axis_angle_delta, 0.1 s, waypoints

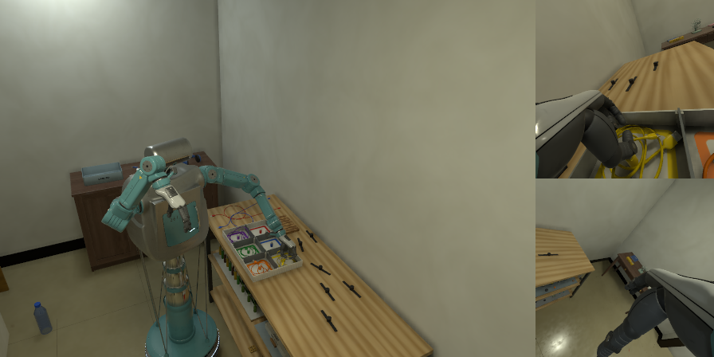R 505 -258 638, 0 0 -100, 100 0 0, 96, tips 15 -12 123, 21 106 124, 4 106 125. L 482 436 40, 25 -29 -93, -94 -29 -16, 4, tips 18 -33 106, 18 -61 108, 7 -44 74. Base. Camera 1499 -872 1406, -60 66 -46, 73 68 3

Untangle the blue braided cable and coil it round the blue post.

right position: -0.1 0.0 0.1
left position: -0.5 0.0 1.4; rotation: 0.71 -0.14 -0.69 0.8; gripper: 0.7; thumb: 0.0 0.2 0.0; index: 0.0 -0.2 0.0; middle: 0.0 0.0 0.0
base: 0.0 0.0 0.0
